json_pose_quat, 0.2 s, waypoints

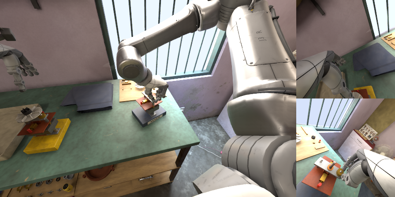R 462 -249 153, -1 -2 -100, 6 -100 2, 0, tips 17 42 132, 25 65 134, 6 46 129, -11 45 61. L 658 191 276, 0 0 -100, -100 0 0, 104, tips 9 10 133, 25 -112 135, 6 -113 135, -11 -113 131. Base. Head -27 41. Camera 128 -38 496, 67 -35 -65, -46 -89 0
{"right": {"position": [0.462, -0.249, 0.153], "rotation": [0.011, 0.999, 0.030, -0.003], "gripper": 0.000, "thumb": [0.017, 0.042, 0.132], "index": [0.025, 0.065, 0.134], "middle": [0.006, 0.046, 0.129], "ring": [-0.011, 0.045, 0.061]}, "left": {"position": [0.658, 0.191, 0.276], "rotation": [0.001, 0.707, -0.707, -0.001], "gripper": 0.104, "thumb": [0.009, 0.010, 0.133], "index": [0.025, -0.112, 0.135], "middle": [0.006, -0.113, 0.135], "ring": [-0.011, -0.113, 0.131]}, "base": [0.000, 0.000, 0.000], "head": [-0.475, 0.708]}

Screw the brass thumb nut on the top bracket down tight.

{"right": {"position": [0.469, -0.250, 0.153], "rotation": [0.009, 0.986, -0.164, -0.003], "thumb": [0.021, 0.073, 0.118], "index": [0.023, 0.050, 0.129], "middle": [0.005, 0.041, 0.126], "ring": [-0.011, 0.047, 0.060]}, "left": {"position": [0.658, 0.191, 0.274]}}
